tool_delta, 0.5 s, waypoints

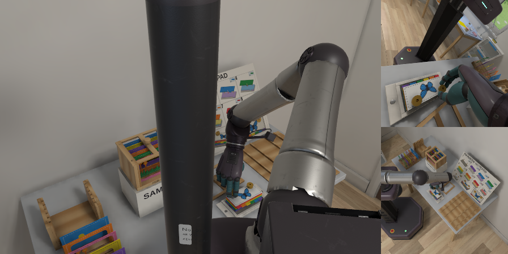R 129 749 720, 0 100 0, -29 0 -96, 15, tips 15 33 125, 24 63 126, 7 63 125, -10 41 59, -22 41 53. Base. Camera 811, -1 57 82, 100 1 0

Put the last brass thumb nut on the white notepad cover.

R500500507500500500485t500507498i500497499m500497499r500500500l500500500
